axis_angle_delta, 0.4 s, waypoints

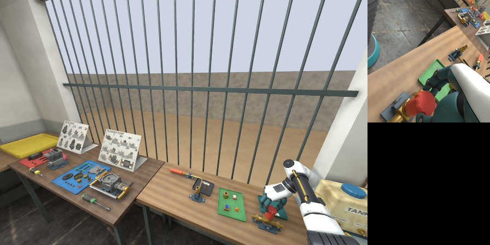R 477 -474 122, 0 0 -100, 14 99 0, 36, tips 15 20 124, 24 71 125, 6 71 125, -10 40 65, -21 39 59. Base. Camera 89 -12 735, 93 -7 -35, -7 -100 0

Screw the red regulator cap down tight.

position: -0.1 0.0 0.1; rotation: 0.01 0.01 -1.00 15.0; gripper: 2.1; thumb: 0.2 2.4 -0.6; index: -0.1 -1.2 -0.3; middle: 0.0 -1.1 -0.3; ring: 0.0 0.0 -0.4; little: 0.1 0.0 -0.4
base: 0.0 0.0 0.0
